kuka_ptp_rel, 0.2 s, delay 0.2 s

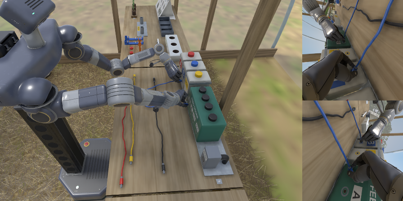R joints 2 102 -146 59 49 12 22, 684 24 57, 69 1 -72, -1 100 0, 1, tips 18 36 124, 16 59 126, 7 45 63, -10 43 56, -22 42 51. L joints 25 50 -18 57 59 -75 -115, 683 240 57, 68 0 -74, 1 100 0, 2, tips 16 -35 124, 17 -59 125, 6 -45 63, -10 -43 56, -22 -42 50. Torso joints 559. Base. Camera 448 -692 845, 4 69 -72, 100 -5 0

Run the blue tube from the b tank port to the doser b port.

R: PTP_REL {A1 3.08, A2 -0.98, A3 6.12, A4 3.45, A5 -0.80, A6 -3.95, A7 -5.33}
R: GRIP(0.0)
R: SET_thumb({thumb_x 0.1, thumb_y -23.5, thumb_z 10.5})
R: SET_index({index_x -5.0, index_y 24.7, index_z 11.6})
L: PTP_REL {A1 0.82, A2 -1.87, A3 0.15, A4 3.02, A5 0.28, A6 -0.34, A7 -0.73}
L: GRIP(0.0)
L: SET_thumb({thumb_x -3.2, thumb_y 25.0, thumb_z 10.5})
L: SET_index({index_x -3.3, index_y -24.0, index_z 10.9})
SET_base({forward 0.4, left -0.1, turn_left -0.06})
